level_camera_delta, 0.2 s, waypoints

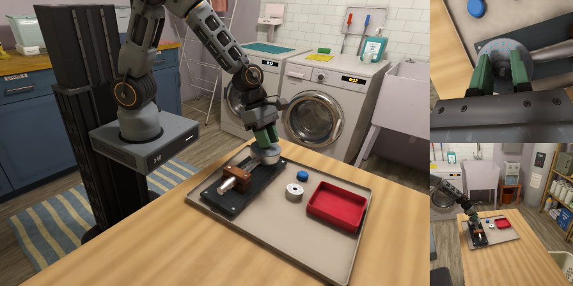R 163 366 624, 36 86 -38, -73 1 -68, 27. Base. Camera 468, 1 52 86, 100 -2 0

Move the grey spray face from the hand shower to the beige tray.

R500491500500500500495 B500500500
